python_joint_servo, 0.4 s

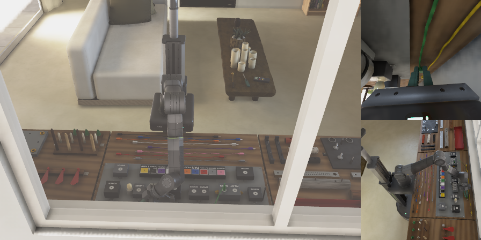R joints -5 75 67 -62 51 -52, 729 -122 27, 16 -68 -72, 97 23 0, 10. Torso joints 524. Base. Camera 1779 117 1422, -78 -3 -63, -4 100 0
arm.servo_j([-0.095, 1.301, 1.169, -1.076, 0.897, -0.901])
arm.gripper.move(0.010)
torso.move(0.524)
base.move(0.000, 0.000, 0.000)

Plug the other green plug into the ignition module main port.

arm.servo_j([-0.073, 1.101, 1.227, -0.704, 0.897, -1.181])
arm.gripper.move(0.000)
